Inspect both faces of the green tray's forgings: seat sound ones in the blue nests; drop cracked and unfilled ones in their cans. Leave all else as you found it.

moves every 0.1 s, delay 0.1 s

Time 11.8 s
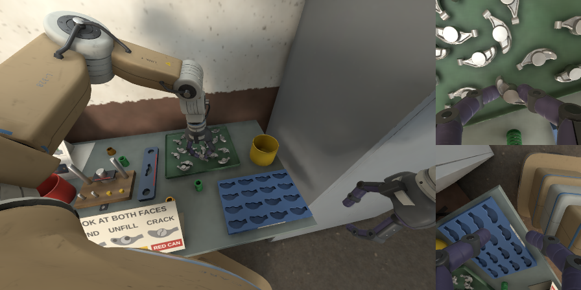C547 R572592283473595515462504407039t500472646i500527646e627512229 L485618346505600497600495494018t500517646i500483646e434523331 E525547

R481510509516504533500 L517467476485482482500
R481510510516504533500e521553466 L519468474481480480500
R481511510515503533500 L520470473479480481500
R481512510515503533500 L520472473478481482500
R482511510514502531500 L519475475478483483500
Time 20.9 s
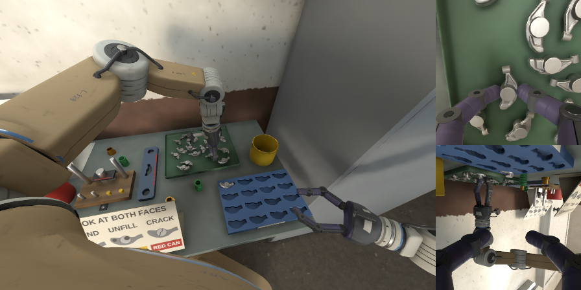C547 R554600293414518548451500413039t500472646i500527646e635554215 L494626355500600500470500595016t500517645i500485646e450533331 E525547

L500475493498508496500
L502475487497518492500t500490496
L504474481496527488500e475484500
L505474476496534485500e472485499
L506475473497537482500
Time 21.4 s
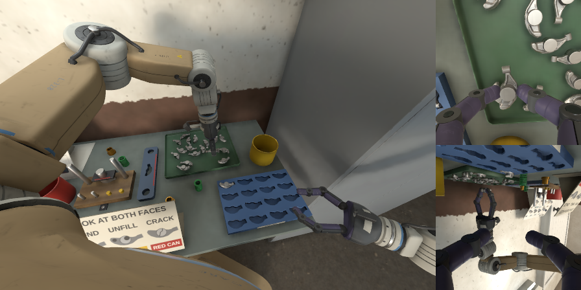C547 R554600293414518548451500413039t500472646i500527646e635555215 L496613349512599494499506600015t500517645i500485646e439525331 E525547

L507477472499539479500
L507479473501538478500
L507480473504537477500
L507481473506535476500
L507481473507535475500
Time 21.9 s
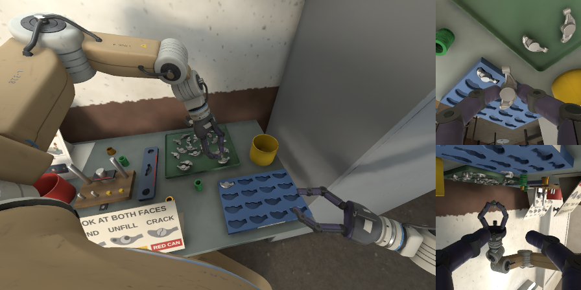C547 R554600293414518548451500413039t500472646i500527646e635554215 L501602335539590480562490578015t500517645i500485646e421525330 E525547

L507482474509533474500
L507483475510530474500
L506485477510526477500e480507496
L504489482509519482500e488505496
L503493487506512487500
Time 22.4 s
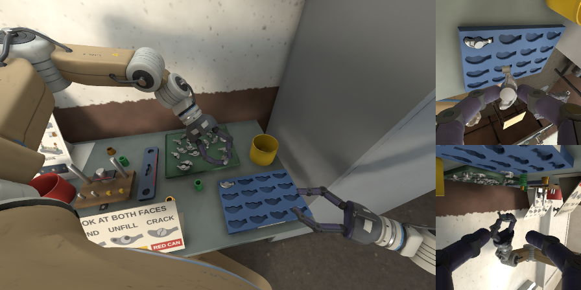C547 R554600293414518548451500413039t500472646i500527646e635554215 L506594322560573467580450533015t500517645i500485646e411528327 E525547

L501496493503506492500
L500497498501502497500
hold
L500499499
hold
